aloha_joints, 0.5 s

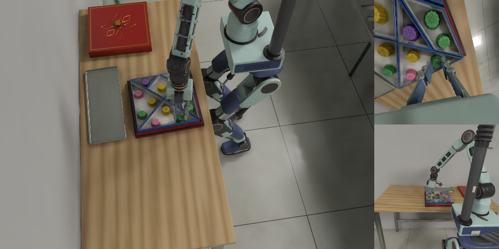R joints -17 29 31 119 -19 31 -18, 343 326 58, 3 14 -99, -98 22 1, 27. Torso joints 311. Base. Camera 420 1099 1378, -6 -48 -88, -99 15 -1
[-0.292, 0.498, 0.545, 2.069, -0.326, 0.539, -0.313, 0.20, 0.311, 0.000, 0.000, 0.000]

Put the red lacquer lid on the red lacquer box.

[-0.301, 0.509, 0.536, 2.071, -0.335, 0.527, -0.306, 0.26, 0.311, 0.000, 0.000, 0.000]
